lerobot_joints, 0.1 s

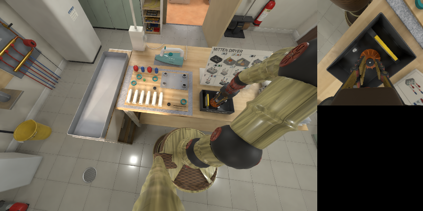R joints 32 7 27 112 0 34 -167, 416 -245 55, 0 0 -100, 71 70 0, 30. Torso joints 221. Base. Camera 33 192 802, 38 2 -92, 6 -100 0
{"j1.pos": 32.5, "j2.pos": 6.7, "j3.pos": 27.0, "j4.pos": 111.8, "j5.pos": -0.2, "j6.pos": 34.3, "j7.pos": -167.1, "grip.pos": 23, "t1.pos": 220.7, "forward.pos": 0.0, "left.pos": 0.0, "turn_left.pos": 0.0}

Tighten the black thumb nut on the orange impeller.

{"j1.pos": 32.5, "j2.pos": 6.7, "j3.pos": 27.0, "j4.pos": 111.8, "j5.pos": -0.2, "j6.pos": 34.3, "j7.pos": -167.1, "grip.pos": 0, "t1.pos": 220.8, "forward.pos": 0.0, "left.pos": 0.0, "turn_left.pos": 0.0}
